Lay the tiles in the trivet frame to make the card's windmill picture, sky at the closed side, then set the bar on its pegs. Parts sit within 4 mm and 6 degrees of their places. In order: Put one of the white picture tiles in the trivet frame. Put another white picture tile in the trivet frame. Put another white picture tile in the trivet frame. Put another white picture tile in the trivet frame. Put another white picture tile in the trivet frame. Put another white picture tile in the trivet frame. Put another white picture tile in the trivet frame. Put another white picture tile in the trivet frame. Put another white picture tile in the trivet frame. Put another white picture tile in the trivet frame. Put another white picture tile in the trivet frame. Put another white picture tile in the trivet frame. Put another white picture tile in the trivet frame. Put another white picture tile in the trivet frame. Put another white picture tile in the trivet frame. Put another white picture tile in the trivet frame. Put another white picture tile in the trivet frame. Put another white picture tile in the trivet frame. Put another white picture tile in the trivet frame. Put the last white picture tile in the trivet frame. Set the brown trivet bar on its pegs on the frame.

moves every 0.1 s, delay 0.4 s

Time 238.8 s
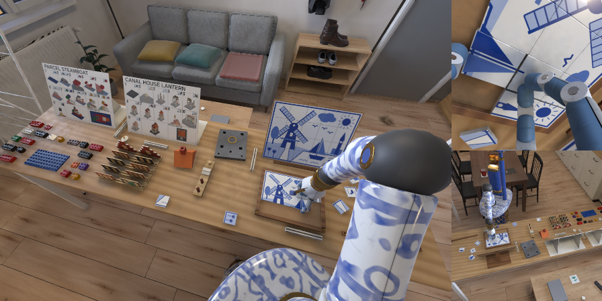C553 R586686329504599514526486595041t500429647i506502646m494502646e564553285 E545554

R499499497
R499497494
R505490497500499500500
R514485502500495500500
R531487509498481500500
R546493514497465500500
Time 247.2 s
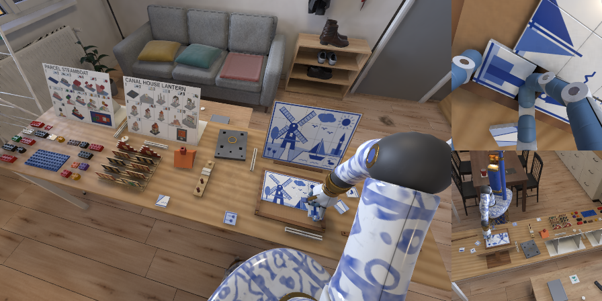C553 R596689318500600499526501596032t500442648i506504646m494504646e571556287 E545554

Rt500494499
Rt500494499i496498498
hold
Rt500497500
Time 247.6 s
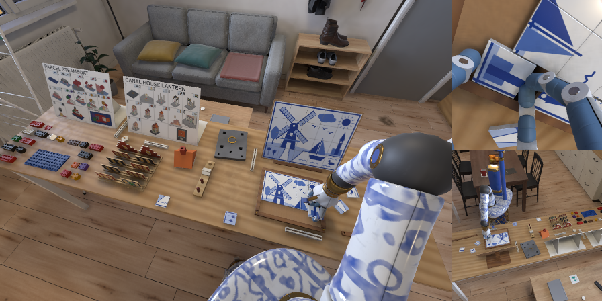C553 R596689318500600499526501596034t500439648i507504646m494503646e571556286 E545554

Rt500498500
Rt500498500
Rt500498500
Rt500498500
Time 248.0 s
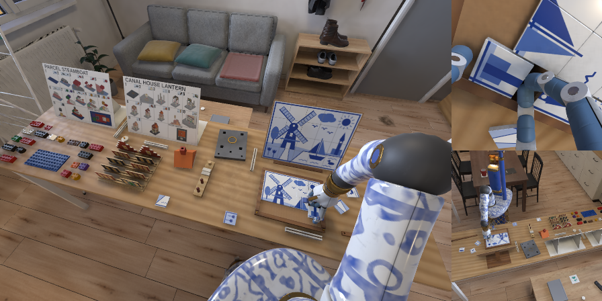C553 R596689318500600499526501597039t500431647i506503646m494502646e571556287 E545554

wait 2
R501497499505500499500
R501493499510500498500
R502491501511500498500
R503493505509500498500
R503496510
R503498512
